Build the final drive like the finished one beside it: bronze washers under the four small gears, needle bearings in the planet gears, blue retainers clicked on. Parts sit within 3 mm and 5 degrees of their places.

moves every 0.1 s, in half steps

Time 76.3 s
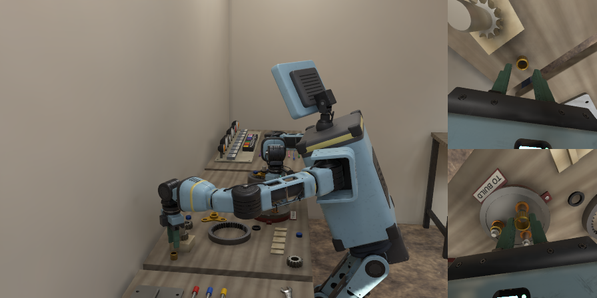C515 R560684715500600500445500417027e568635792 L454693625501600500550500413040e521634587

L493544496500494502500
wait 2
L500500500
hold
R500502500 L500502500
R502506500 L502504500
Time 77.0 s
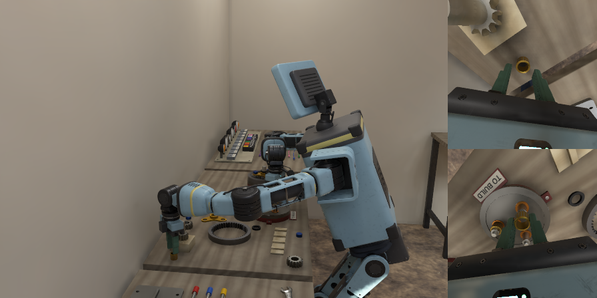C515 R560684715500600500445500417027e568635792 L454697625500600500552500414040e521637588

R502510500 L502506500
R502510500 L502506500
R500510500 L502506500
R500510500 L502506500
R500510500 L500506500
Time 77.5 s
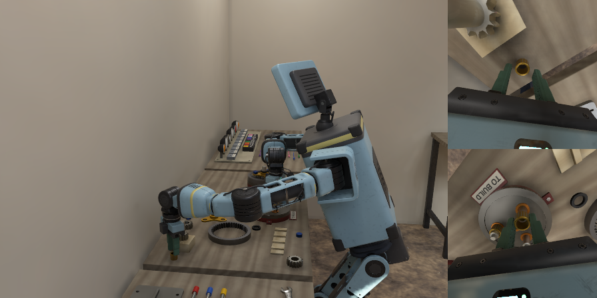C515 R560686715500600500445500417027e568637792 L454698625500600500552500414040e522637588

R500510500 L500506500
R500510500 L500506500
R500510500 L500506500
R500510500 L500506500
R500510500 L500506500
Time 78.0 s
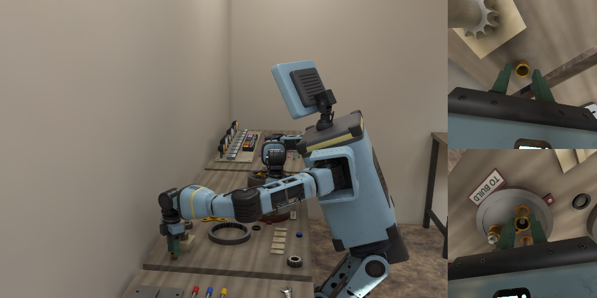C515 R560689715500600500445500417027e568639792 L454700625500600500552500414040e522638588

R500510500 L500506500
R500510500 L502506500
R500510500 L502506500e498494500
R500510500 L500506500
R500510500 L498504500
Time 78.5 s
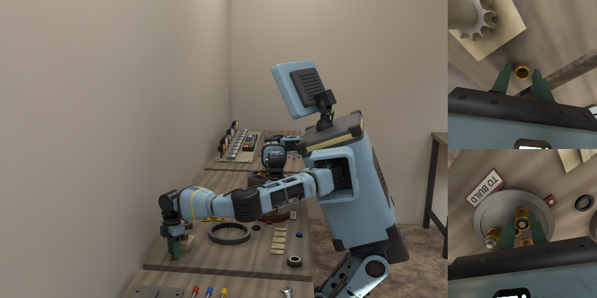C515 R560692715500600500445500417027e569641792 L454702625500600500552500414040e521638588

R500510500 L500504500
R502512500 L500506500
R500512500 L500506500
R500508500 L500504502
hold
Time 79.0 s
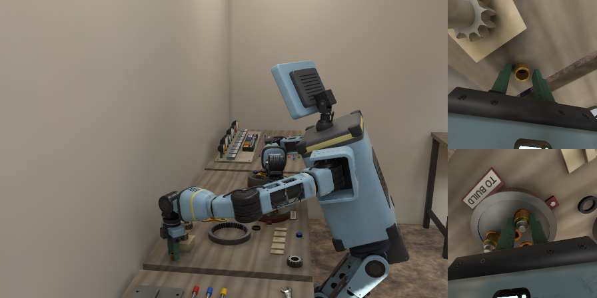C515 R560695715500600500445500417027e569642792 L454703625500600500552500414040e521638588

hold
hold
R500500500498500500540 L500500498500500500460
R500500500498500500540
R500500500500500500538 L500500500
hold
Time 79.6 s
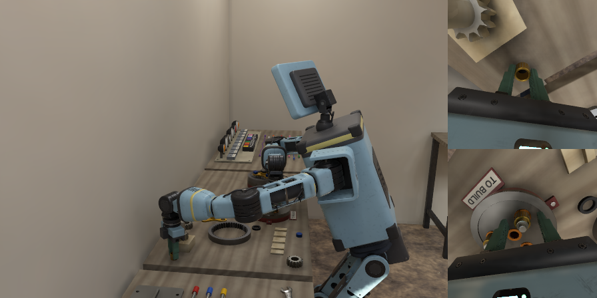C515 R560695715500600500445500417054e569643792 L454703625500600500552500414027e521638588

hold
hold
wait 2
R500496500
R500490500
R500482502500494500500
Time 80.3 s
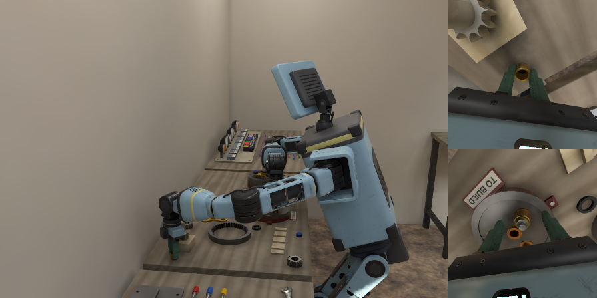C515 R560694715500600500445500416070e569642792 L454703625500600500552500414027e521638588

R498476501500482500500
R495472505500474500500e495472503
R492472506500466500500
R487474509500462500500
R483476512500462500500
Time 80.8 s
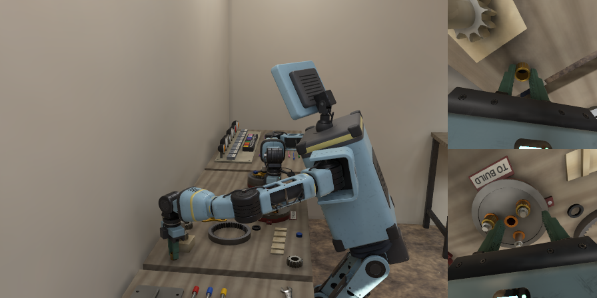C515 R558686717500600500472500404070e569636794 L454703625500600500552500414027e521638588

R480482516500464498500
R477486517500464500500
R477490519500462500500 L500490500
R477494519500462500500 L500474500500504500500
R475496518500462500500 L505450505500508500500
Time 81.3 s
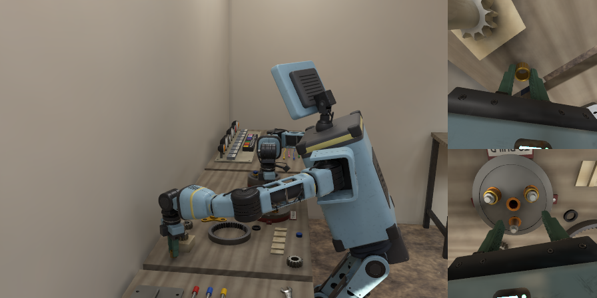C515 R552683722500600500507500400070e571633797 L455699625500600500550500413027e521637588

R475496518500462500500 L512432511500508500500
R474498520500462500500 L522424520500508500500
R476502521500464500500 L536430529500510498500
R474502520500464500500e508492508 L550446541500510498500
R475502518500462500500e506490508 L558464547500510500500
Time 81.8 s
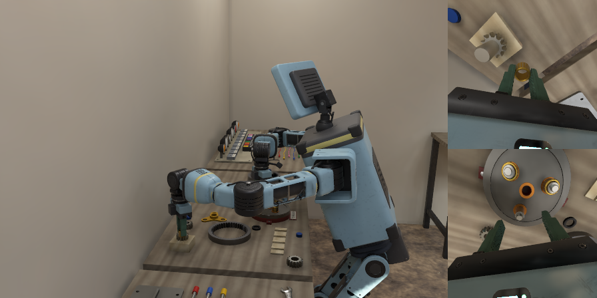C515 R546683727500600500537500407070e573632799 L462683631500600500543500410027e523630584

R475502518500462502500 L563482553500510500500
R477504519500462500500 L569494556500510498500
R474502520500462500500 L568496558500510498500
R475502518500462500500 L566498559500510498500
R475504518500462502500 L565500561500508498500
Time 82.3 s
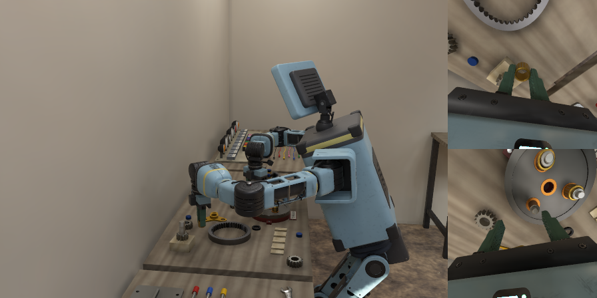C515 R539684732500600500568500427070e575631801 L480680646500600500534500406027e523630583

R475504518500464502500 L565500561500508498500
R475504518500462500500 L565500561500510500500e488496524
R474502520500462500500 L561498562500510500500
R474502520500462500500 L560498564500510498500
R476504521500462500500 L560500564500510498500
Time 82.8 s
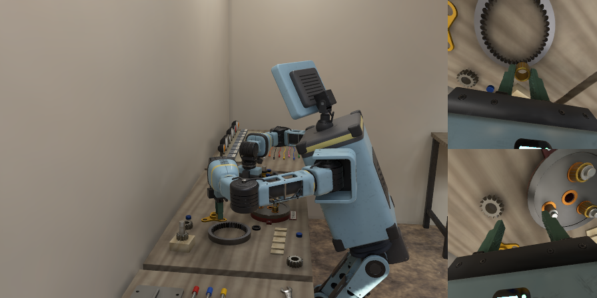C515 R532685738500600500589500455070e576631802 L498680663500600499526499403027e520631590

R477504519500462500500 L558498566502510500500
R475506518500464500500 L557498568502510500500
R475506518500464502500e498494500 L557498568500510500500
R475508518501462502500 L555500569500510500500
R477508519502462500500 L555500571500510498500e486496566
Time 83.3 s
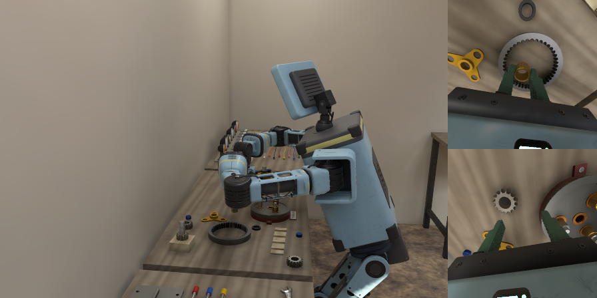C515 R525687743500600500600500492070e576631802 L515680684500600500516500401027e515632605

R477512517500462500500 L553498571500510498500
R477514517500462500500 L551498570500510500500
R479518518500462500500 L550500572500510500500
R480518516500462500500 L548498574502508500500
R482522514500462500500 L548498574502510500500
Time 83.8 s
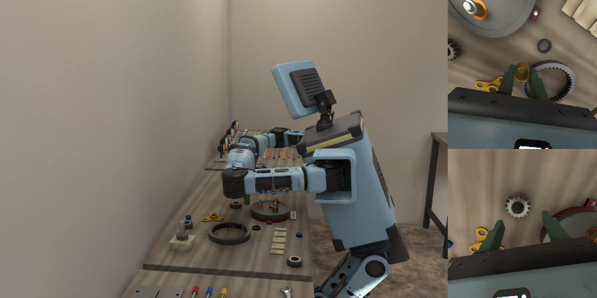C515 R519691748500600500596500528070e575632801 L528680703500600500507500400027e513632626

R485524511500462502500 L547500576500510500500
R490528508500464502500 L547500576500510500500
R495526505500466500500 L545502575502510500500
R497520503500470500500 L544504573502510500500
R498512501500478500500 L538510563500508500500
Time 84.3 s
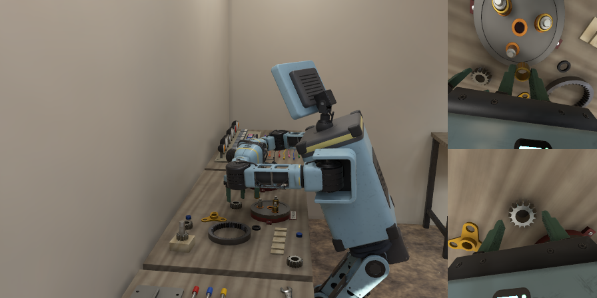C515 R517697750500600500583500556070e575636801 L541681723500600500497500400027e517632648

L528516546500508500500
L514516526
L504508509
hold
hold
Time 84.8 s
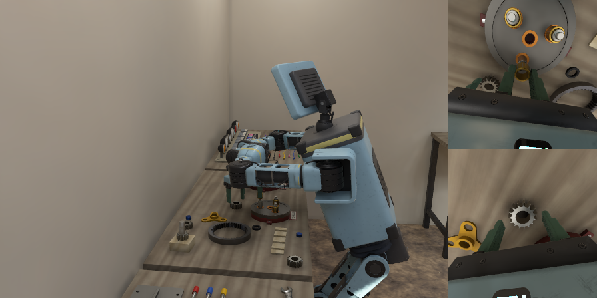C515 R517698750500600500581500558070e575636800 L544683728500600500495500400027e520633655

hold
L500502500
L500506498
L502508499
L502508500
L500510500
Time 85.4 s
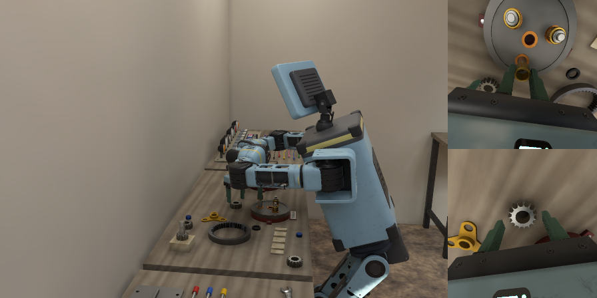C515 R517698750500600500581500558070e575636801 L544685728500600500495500400027e520634655

L500510500
L500510500
L500510500
L500510500
L500510500
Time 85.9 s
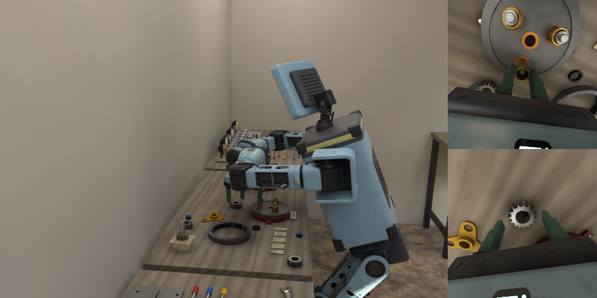C515 R517698750500600500581500558070e575636801 L544688728500600500494500400027e520635655

L500510500
L500510500
L500510500
L500512500
L500512500
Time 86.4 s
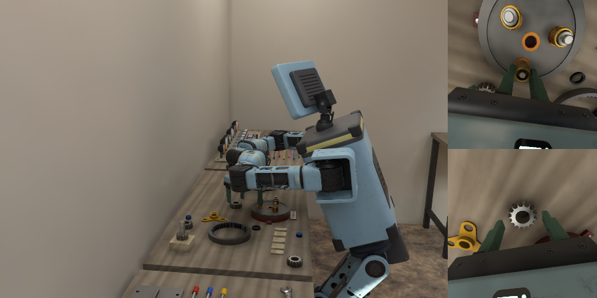C515 R517698750500600500581500558070e575636801 L544691728500600500495500400027e520637655

L500510500
L500510500
L500510500
L500510500
L500510500
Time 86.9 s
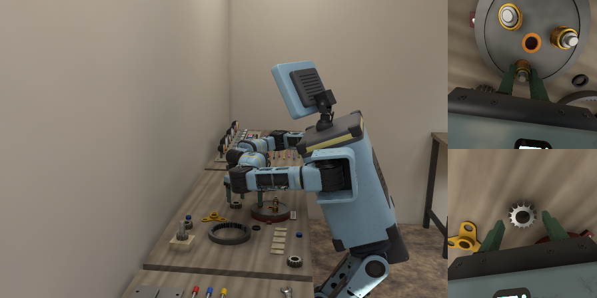C515 R517698750500600500581500558070e575636801 L544694728500600500495500400027e521639655

L500508500
hold
hold
L500502500500500500510
hold
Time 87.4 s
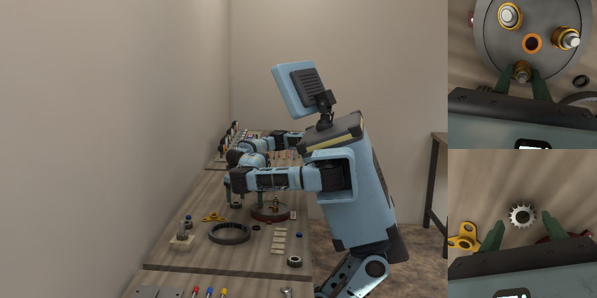C515 R517698750500600500581500558070e575636801 L544695728500600500495500400035e521639655

hold
hold
L500488498
L499468498
L495442495
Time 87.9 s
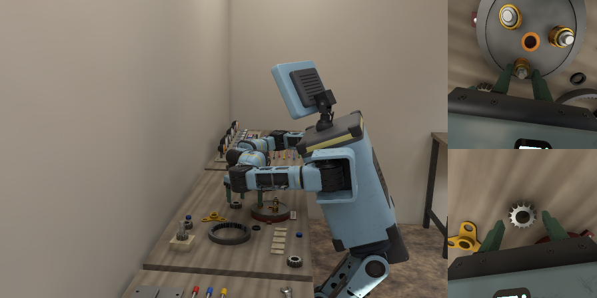C515 R517698750500600500581500558070e575636801 L544690728500600500495500400037e520638655

L491420487500502500500
L477422469
L460446445
L446472425
L440486417
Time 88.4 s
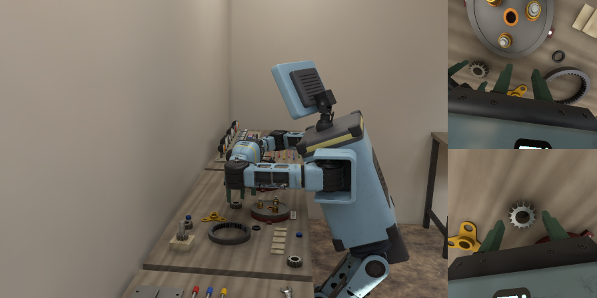C515 R517698750500600500581500558070e575636801 L536676717500600500494500400037e516629643

L436492416
L436492418
L435492422500502500500
L430494423
L428494423
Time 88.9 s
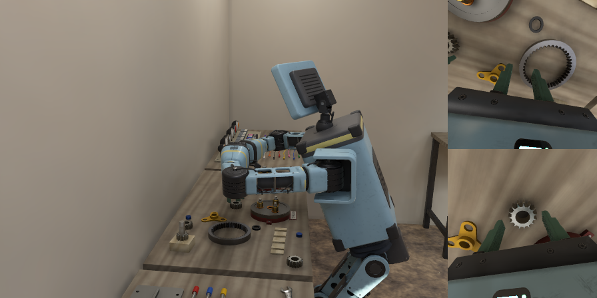C515 R517698750500600500581500558070e575636801 L516673693500600500493500400037e513629618

L428494425
L428492426
L425492428
L422492431
L420494433
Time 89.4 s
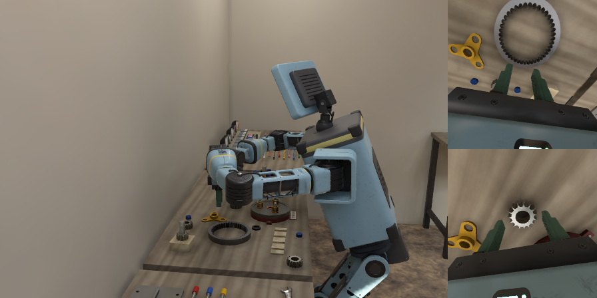C515 R517698750500600500581500558070e575636801 L495671673500600500493500400037e516628601

L419494435e511488466
L417492436
L416492438500502502500
L416496438
L415498442
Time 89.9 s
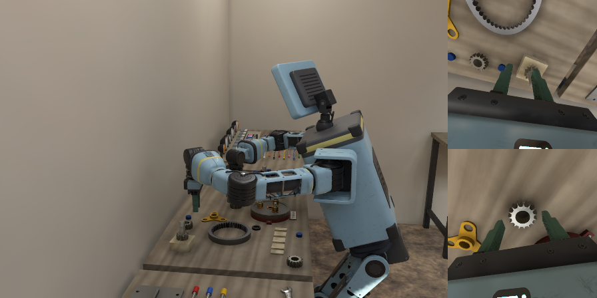C515 R517698750500600500581500558070e575636800 L475669658500600500492500400037e518626594

R500500500 L417504444
L434516457
L461532476
L483534492
L496518499
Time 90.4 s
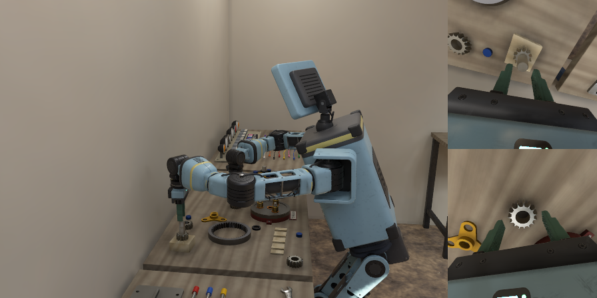C515 R517698750500600500581500558070e575636800 L461675648500600500492500400037e517628596

L500504500
hold
L500500500
L500502500
L500508500
L500516500
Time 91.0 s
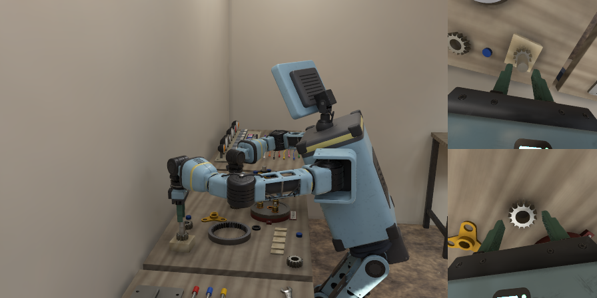C515 R517698750500600500581500558070e575636800 L461676648500600500492500400037e517628596

L500526500
L500532500
L500532498
L500528498
L500522500
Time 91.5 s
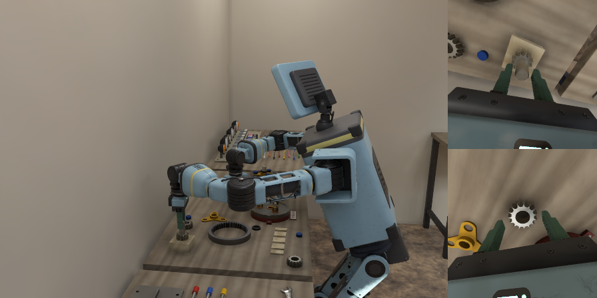C515 R517698750500600500581500558070e575636800 L460683648500600500492500400037e518632596

L500514500
hold
hold
hold
L500500500500500500464
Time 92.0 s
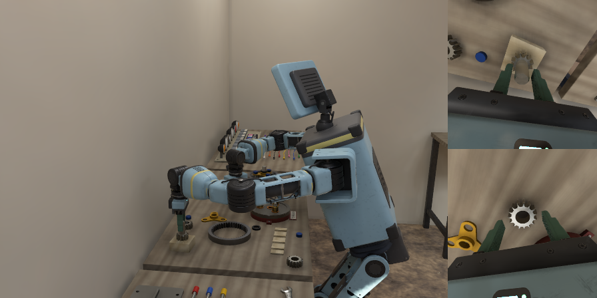C515 R517698750500600500581500558070e575636800 L460685648500600500492500400037e518632596

hold
hold
L500500500
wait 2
L500488500
L500466500
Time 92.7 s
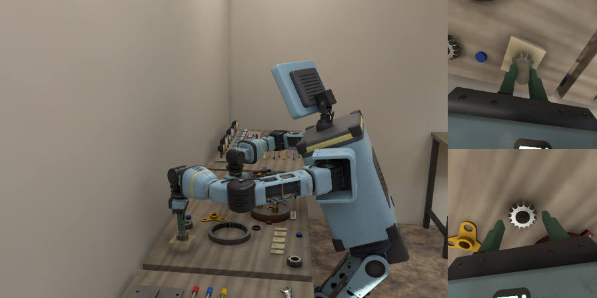C515 R517698750500600500581500558070e575636800 L461685648500600500492500400023e518632596

L500432502500500500500
L503400505
L521398514
L547418526
L570452540
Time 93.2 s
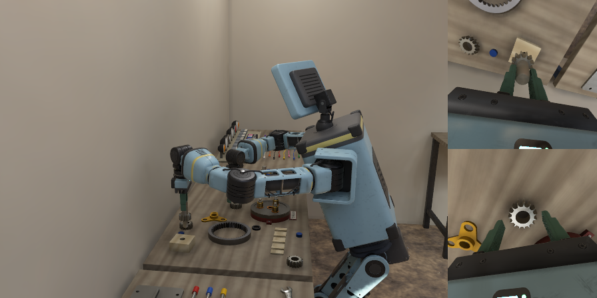C515 R517698750500600500581500558070e575636800 L466664651500600500492500400023e517623596

L586482550e502492490
L595504558e501500494
L598510561e500504502
L598508563500498498500
L595508565
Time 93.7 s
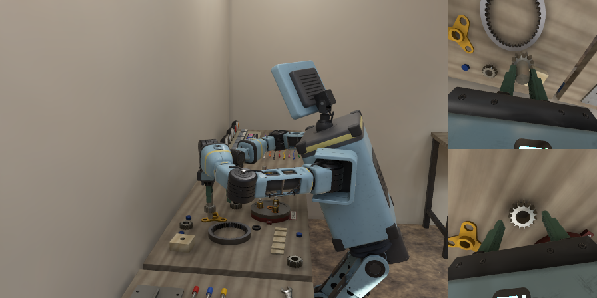C515 R517697750500600500581500558070e575636801 L490663666500600500492500400023e518623595

L594510569
L592510570
L589510572
L587510571
L587508573e489498571
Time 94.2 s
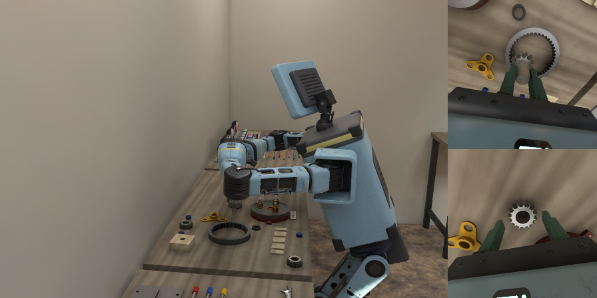C515 R517698750500600500581500558070e575636800 L515667684500600499493499400023e514625609

L584508576e491496578
L582508578e495498587
L581510580e500502593
L579508579500498500500e505502596
L577506581e513500598
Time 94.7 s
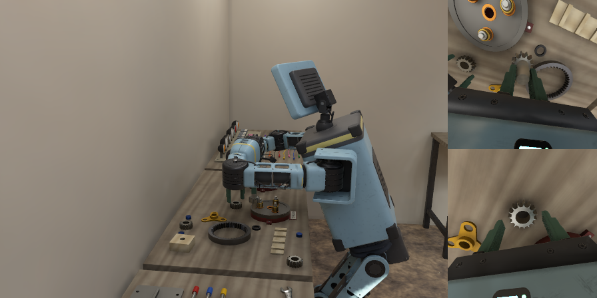C515 R517698750500600500581500558070e575636800 L537670706500600499493499400023e514625633

L574508582e521502600
L572508584e527502599
L561516571502500499500e527506581
L541522549
L522520526
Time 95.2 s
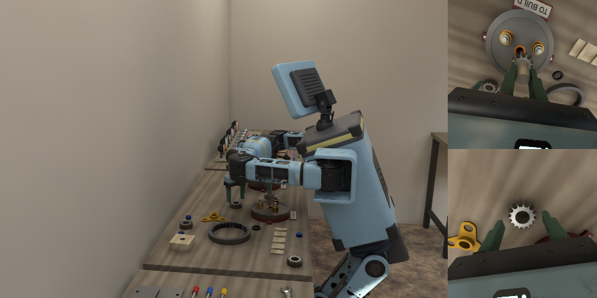C515 R517697750500600500581500558070e575636800 L554674725500600500494500400023e520626656

L506510508
L500500500
hold
hold
R500502500 L500498500
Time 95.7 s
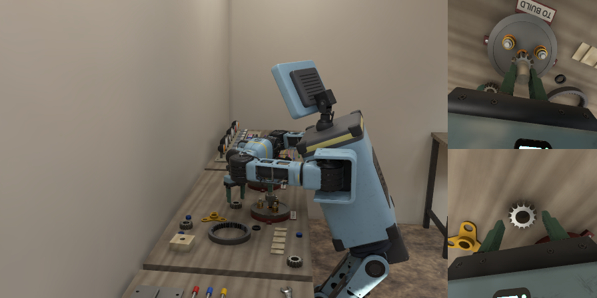C515 R517698750500600500581500558070e575636800 L555676726500600500494500400023e521628657

R500504500 L500500500
R500506500500498500500 L500504500
R500506500 L500504498
R500506500 L500504498
R500506500 L500506500
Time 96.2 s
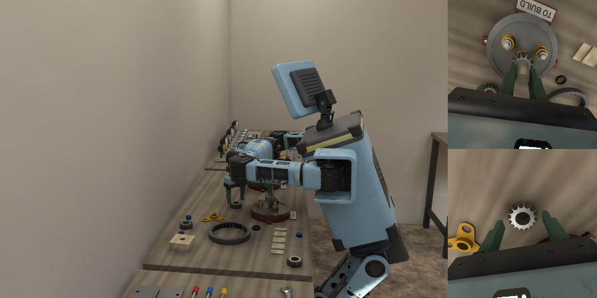C515 R517699750500600500581500559070e575636800 L555678726500600500494500400023e521628657

R500508500 L500508500
R500508500 L500508500
R500508500 L500508500
R500508500 L500508500
R500508500 L500508500
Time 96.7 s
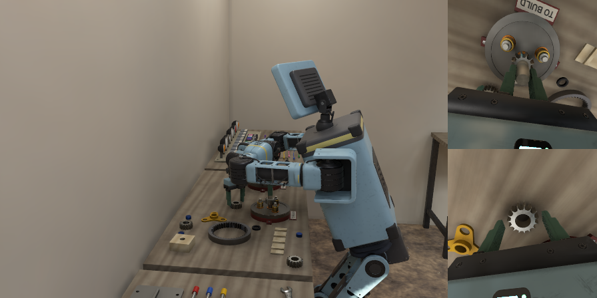C515 R517701750500600500581500559070e575638800 L555681726500600500494500400023e521630657

R500508500 L500508500
R500508500 L500510498
R500506500 L500510498
R500506500 L500508500
R500508500 L500508500
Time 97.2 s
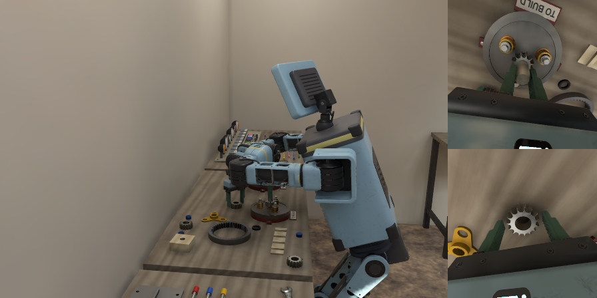C515 R517704750500600500581500559070e575639800 L555684726500600500494500400023e521632657

R500508500 L500508500
R500506500e500496502 L500508498
R500504500 L499506498
R500502498
hold
hold
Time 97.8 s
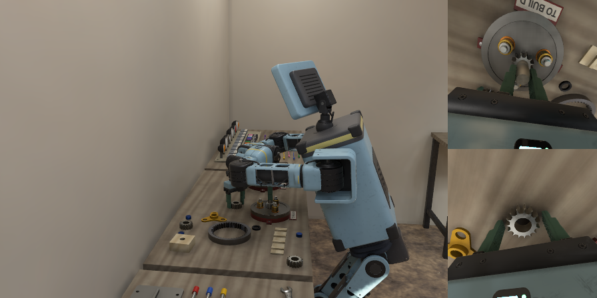C515 R517705750500600500581500559070e575639800 L555686726501600501494501400023e521633657

hold
L500498500500500500500
hold
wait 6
R500500500500500500460 L500500500500500500540
R500500500500500500460 L500500500500500500540
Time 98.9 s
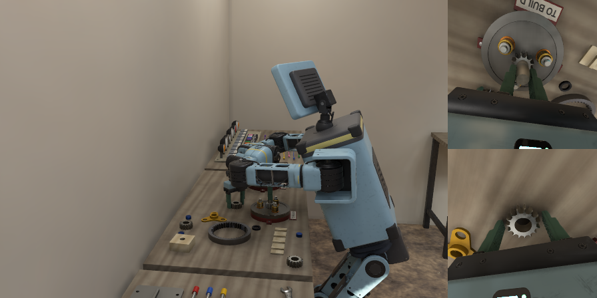C515 R517705750500600500581500559065e575639800 L555686726501600501494501400026e521633657

R500500500500500500460 L500500500500500500540
R500500500500500500490 L500500500500500500530
R500500500500500500490
R500500500500500500490
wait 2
R500496500 L499496498
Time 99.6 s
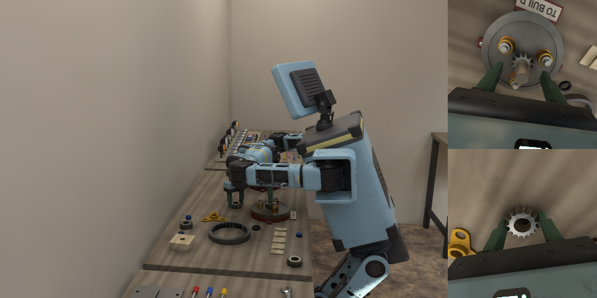C515 R517705750500600500581500559058e575639800 L555686726501600501494501400070e521633657

R502486500500496500500 L493484494
R504470501500494500500 L479476486498500501500
R510454500500492500500 L448486467
R519444498500490500500 L422502450
R530446497500490500500 L410510441
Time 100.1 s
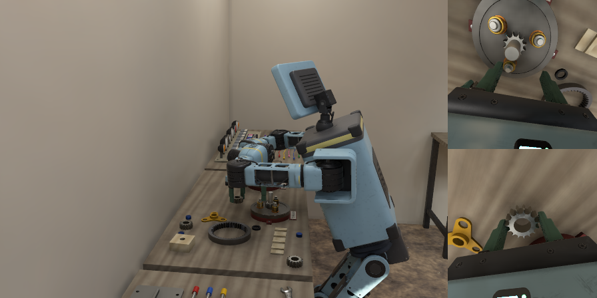C515 R519696750500600500577500564058e576635802 L545682720500600500494500400070e517631648

R542454496500490500500 L405512442500498500500
R550462498500490500500 L404514445
R556468497500488498500 L403516449
R556472491499490498500e522482520 L400516453
R553476484498490500500e517482515 L398514456
